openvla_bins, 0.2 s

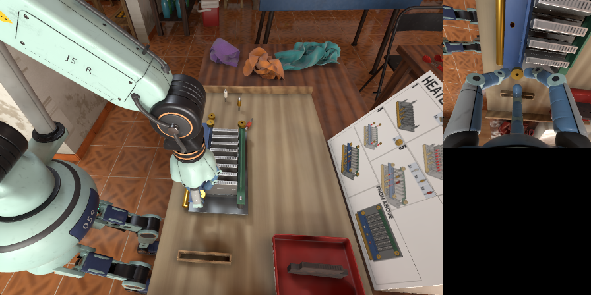R -52 101 517, 4 63 77, 90 32 -30, 29, tips 0 -22 147, 19 11 147, -19 12 146. Base. Camera 566, -3 -63 -77

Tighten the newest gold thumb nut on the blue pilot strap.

128 132 133 127 113 109 51 128 128 128 128 128 128 128 128 128 128 128 128
